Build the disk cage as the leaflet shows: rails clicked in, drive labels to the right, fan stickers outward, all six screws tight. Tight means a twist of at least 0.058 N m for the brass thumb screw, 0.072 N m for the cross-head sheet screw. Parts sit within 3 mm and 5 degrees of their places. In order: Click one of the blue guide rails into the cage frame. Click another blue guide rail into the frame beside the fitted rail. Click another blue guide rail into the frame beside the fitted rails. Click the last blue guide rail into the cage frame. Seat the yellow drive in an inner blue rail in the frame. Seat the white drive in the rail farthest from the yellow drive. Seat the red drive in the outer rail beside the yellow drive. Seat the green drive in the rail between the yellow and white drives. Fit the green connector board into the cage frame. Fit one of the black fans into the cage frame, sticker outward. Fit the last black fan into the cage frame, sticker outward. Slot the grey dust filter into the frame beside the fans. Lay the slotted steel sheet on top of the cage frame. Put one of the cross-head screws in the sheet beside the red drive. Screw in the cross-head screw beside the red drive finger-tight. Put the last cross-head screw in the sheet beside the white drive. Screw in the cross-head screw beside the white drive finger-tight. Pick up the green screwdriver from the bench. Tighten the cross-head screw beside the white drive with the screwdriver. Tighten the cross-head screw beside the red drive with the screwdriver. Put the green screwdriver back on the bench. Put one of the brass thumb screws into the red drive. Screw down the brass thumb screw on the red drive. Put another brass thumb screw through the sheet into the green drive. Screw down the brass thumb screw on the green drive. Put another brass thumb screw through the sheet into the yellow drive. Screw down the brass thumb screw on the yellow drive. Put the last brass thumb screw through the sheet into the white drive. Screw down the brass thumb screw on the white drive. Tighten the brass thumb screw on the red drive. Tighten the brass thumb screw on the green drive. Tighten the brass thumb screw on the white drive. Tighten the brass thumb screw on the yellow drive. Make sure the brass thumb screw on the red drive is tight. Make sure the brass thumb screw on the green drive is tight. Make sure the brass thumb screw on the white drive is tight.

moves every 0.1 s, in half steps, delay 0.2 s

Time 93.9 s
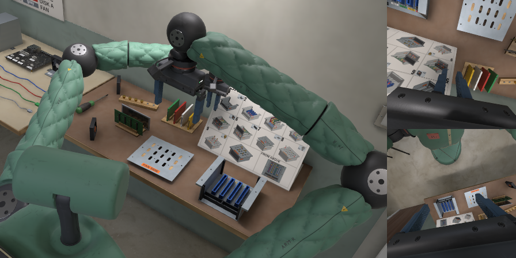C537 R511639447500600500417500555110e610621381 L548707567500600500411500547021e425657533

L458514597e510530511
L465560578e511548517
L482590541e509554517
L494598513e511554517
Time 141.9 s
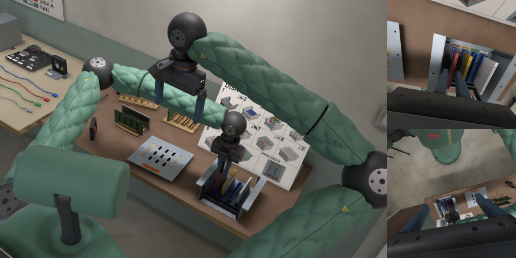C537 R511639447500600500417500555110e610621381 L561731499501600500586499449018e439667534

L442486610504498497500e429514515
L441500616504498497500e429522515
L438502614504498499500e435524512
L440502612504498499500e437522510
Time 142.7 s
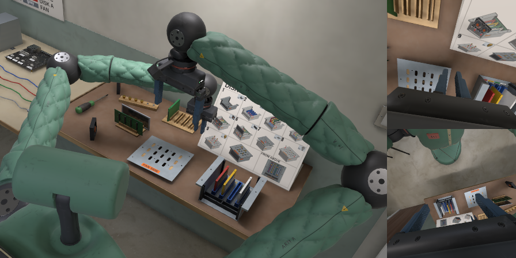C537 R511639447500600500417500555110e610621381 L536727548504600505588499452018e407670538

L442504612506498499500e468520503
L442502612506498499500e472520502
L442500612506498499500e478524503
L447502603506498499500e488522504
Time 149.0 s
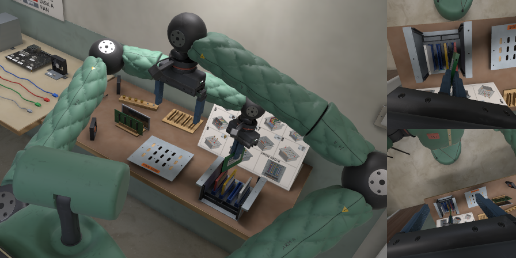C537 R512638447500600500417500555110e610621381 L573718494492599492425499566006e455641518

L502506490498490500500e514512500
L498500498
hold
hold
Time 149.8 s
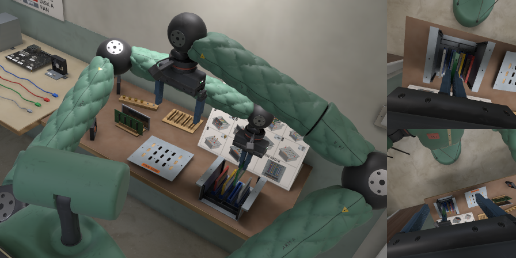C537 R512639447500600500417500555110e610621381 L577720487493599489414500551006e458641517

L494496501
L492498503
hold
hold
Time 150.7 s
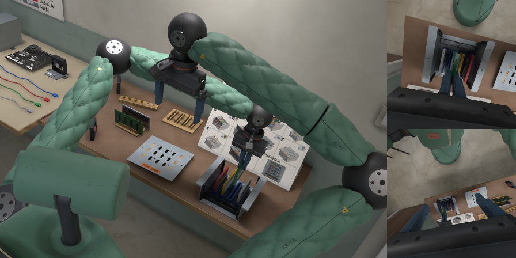C537 R512639447500600500417500555110e610621381 L576722488494599490414500551006e457642517

L498550498e520530509
L496546499
L496532499
L496518499
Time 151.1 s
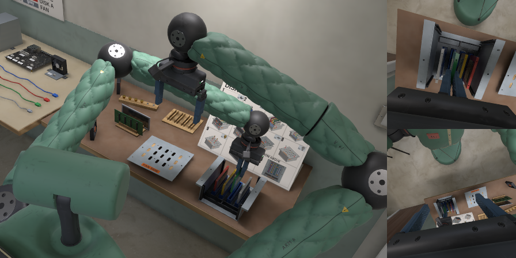C537 R512639447500600500417500555110e610621381 L576733488494599490414500551006e459646519

L498508498
hold
L498498500
hold
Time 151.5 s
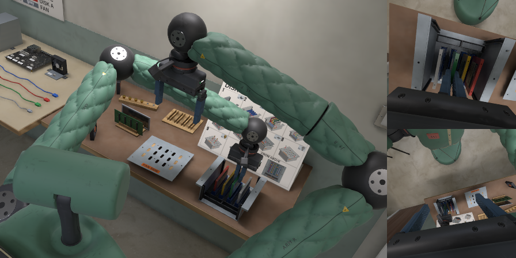C537 R511639447500600500417500555110e610621381 L576737488494599490414500551006e460648520

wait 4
L498496498
hold
L498496498
hold
hold
L498500498
L500502498500500502500
L500504498
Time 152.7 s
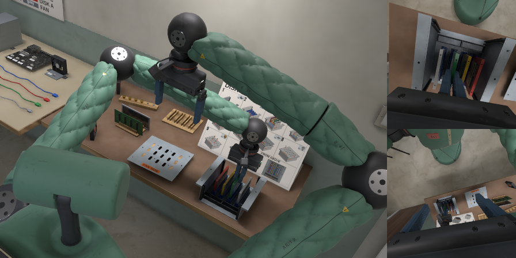C537 R512639447500600500417500555110e610621381 L576737488494599490414500551006e460648520

L498502498
L496502499
hold
L498500498
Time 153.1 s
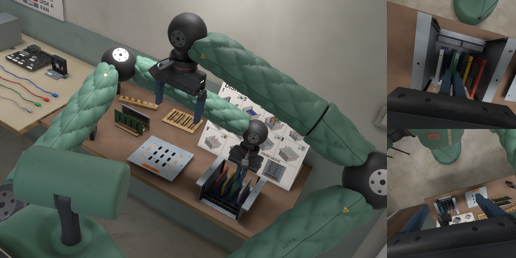C537 R512639447500600500417500555110e610621381 L576739488493599490414499551006e461649520

L498500498
L498500498
L500500500
L498502500
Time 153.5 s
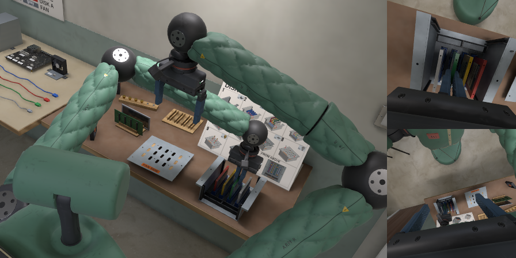C537 R512639447500600500417500555110e610621381 L576739488493599490414499551006e461649520

L498502498
hold
hold
hold
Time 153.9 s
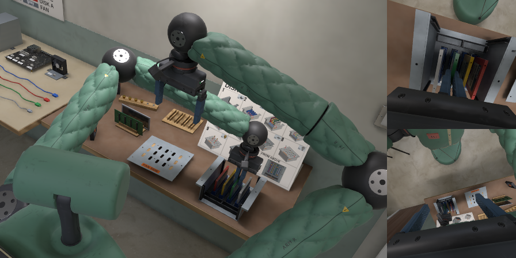C537 R512639447500600500417500555110e610621381 L576740488493599490414499551006e462649520

L498504498
L498512498e509514503
L498512498500500498500
L498508498
hold
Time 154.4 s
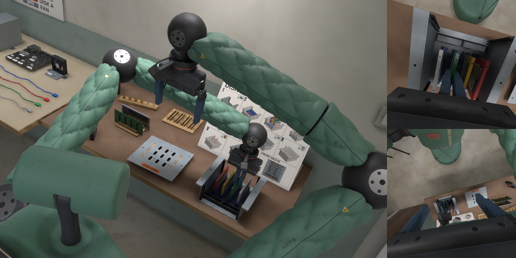C537 R512639447500600500417500555110e610621381 L576742488493599490414499551006e462650520

hold
L498502500500500500512
hold
hold
hold
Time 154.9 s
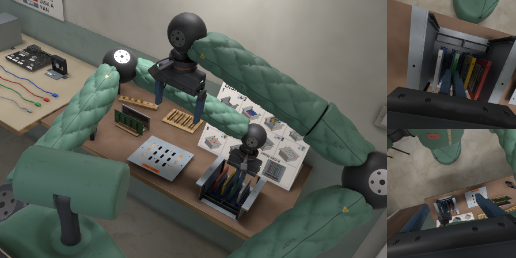C537 R511639447500600500417500555110e610621381 L576743488493599490414499551012e462650520

L496496499
hold
hold
hold
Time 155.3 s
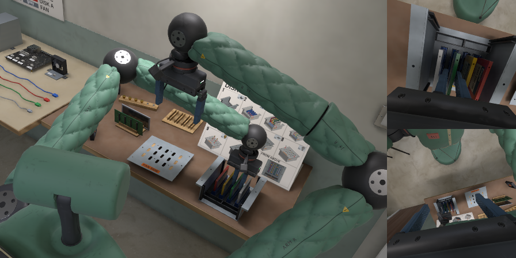C537 R512639447500600500417500555110e610621381 L576743488493599490414499551018e462650520

hold
L498462500500502500500
L492428503500508500500e489482496
L465422521502522498500e462480506
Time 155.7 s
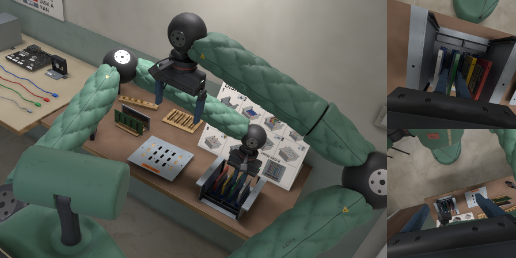C537 R512639447500600500417500555110e610621381 L576741488493599490414499551018e462650520

L434440544502536498500e435494522
L411466564502540498500e414510535
L402486573502540498500e407520538
L398494576502540498500e400524535
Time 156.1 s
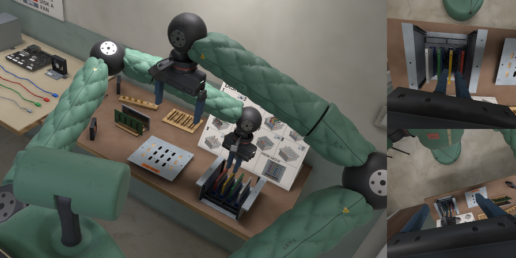C537 R511638447500600500417500555110e610621382 L564728497493600493429500570018e446645523

L398496572502540498500e399524529
L396494572502540500500e397532528
L398494572502538500500e396534524
L396496574502538498500e395534518
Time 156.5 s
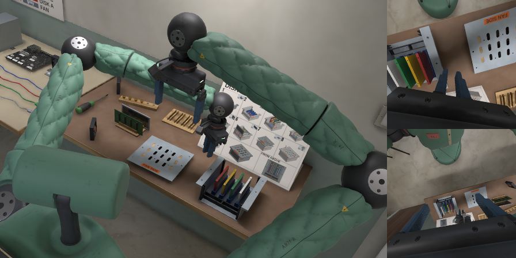C537 R511639447500600500417500556110e610621381 L541727514493600497453500589018e421649530

L396494574502538498500e395534512
L398496574502538498500e398536505
L400496572502538498500e403536500
L398494572500540498500e402538497
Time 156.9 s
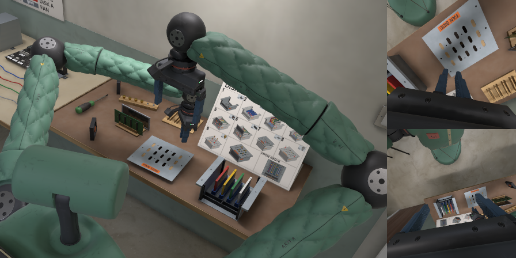C537 R511639447500600500417500555110e610621381 L518727530495600499481500598018e395656532

L400492572500540498500e408540494
L400494572502540500500e414540491
L400494574502540498500e417540486
L400494572500538498500e418538482
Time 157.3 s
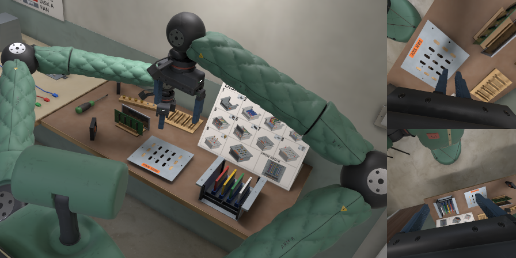C537 R511639447500600500417500555110e611621381 L496726547497600500512500599018e372664530

L401494569500538498500e426538481
L407494567500536498500e436534481
L412494562500534500500e449530483
L436494544500526500500e468520489
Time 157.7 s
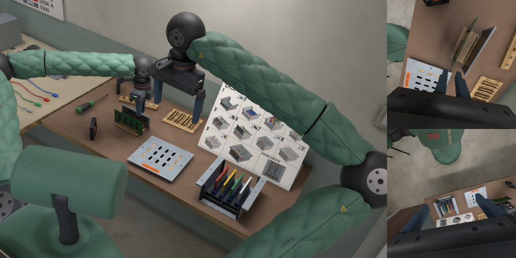C537 R511639447500600500417500555110e611622381 L473726563500600500540500592018e353672524

L463496524500514500500
L485496510502506500500
L496496501
hold
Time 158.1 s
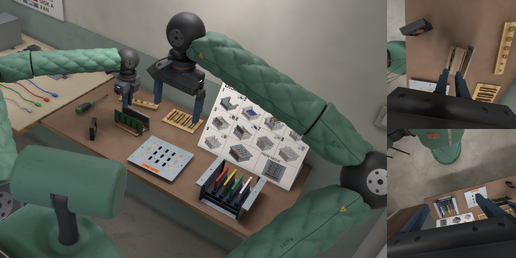C537 R511639447500600500417500556110e611622381 L464725571501600500552500585018e347675522

hold
hold
hold
hold
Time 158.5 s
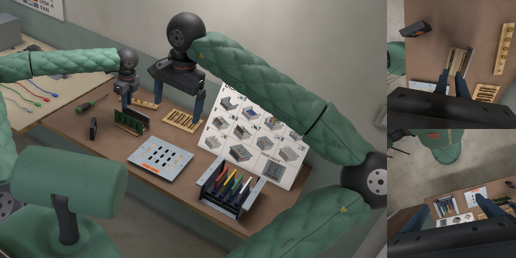C537 R511639447500600500417500555110e611622381 L463725571501600500552500586018e346675522

L505496495
hold
L503496495
hold
hold
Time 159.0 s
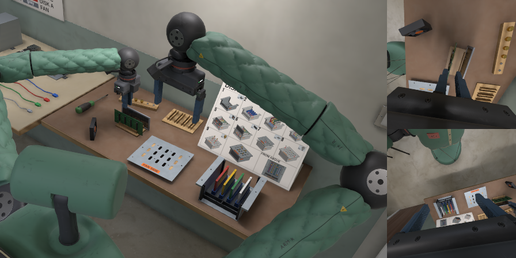C537 R511639447500600500417500555110e611622381 L464725570501600500552500586018e347675522

L503518493500502502504
L509540491
L509546491
L507542491500502500500
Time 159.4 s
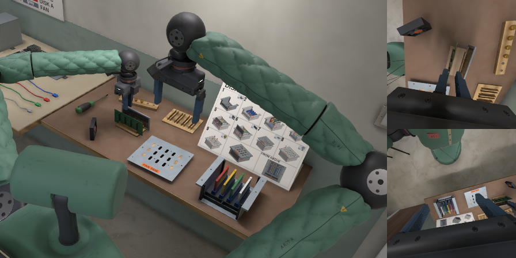C537 R511639447500600500417500555110e611622381 L465729570500600500553500585020e347676522

L503538493e511508508
L501534494
L501516496
hold
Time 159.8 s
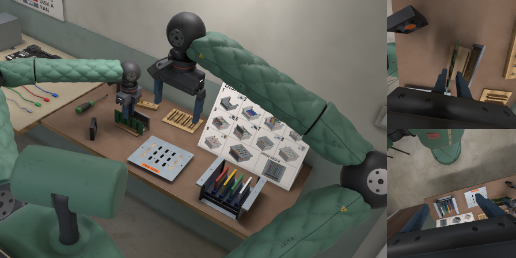C537 R511639447500600500417500555110e611622381 L466739569500600500553500585022e348679523

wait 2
L500498498
hold
L500498498
hold
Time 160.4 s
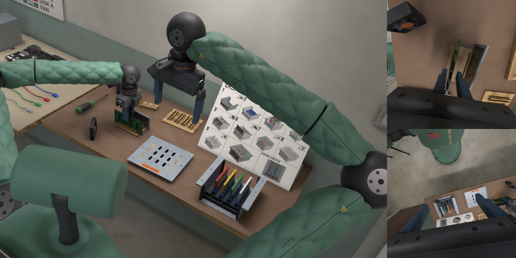C537 R511639447500600500417500555110e611622381 L466741569500600500553500585022e348679523

hold
L500496498500500500478
hold
hold
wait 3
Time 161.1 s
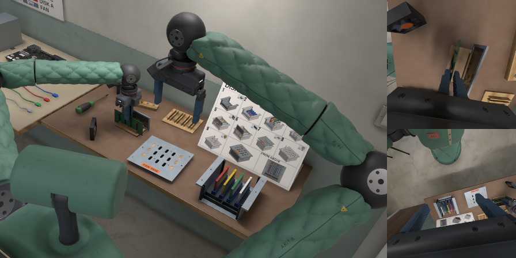C537 R511639447500600500417500555110e611622381 L466741569500600500553500585001e348679523

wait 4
L501496496
hold
hold
L499494496
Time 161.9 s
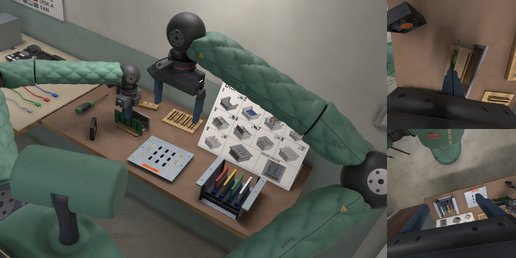C537 R511639447500600500417500555110e611622381 L466741569500600500553500585000e348679523

hold
hold
hold
L500462498
L503426495
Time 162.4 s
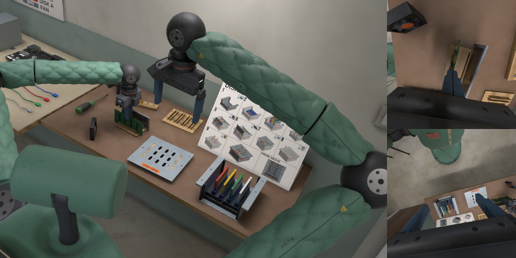C537 R511639447500600500417500555110e611622381 L466740568500600500553500585000e348679523

L522402485e529462506
L544400473e546452511
L574424456e566456520
L599458445e583462528
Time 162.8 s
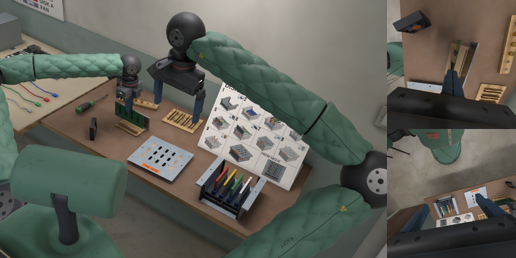C537 R511639447500600500417500555110e611622381 L469725567500600500553500585000e352672524

L610482439500498500500e594470530
L610494437e599472527
L610496435e603474525
L612494435e607474522
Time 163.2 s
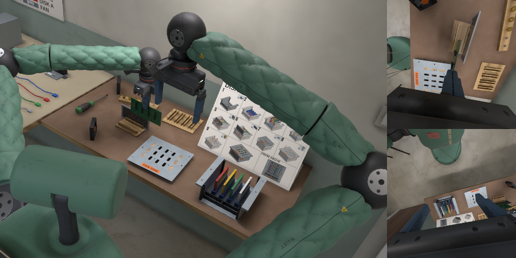C537 R511639447500600500417500555110e611622381 L490717555499600500553500585000e369664529

L608496435e608478518
L610496435e614482515
L610496437e615484511
L612496437e618486506
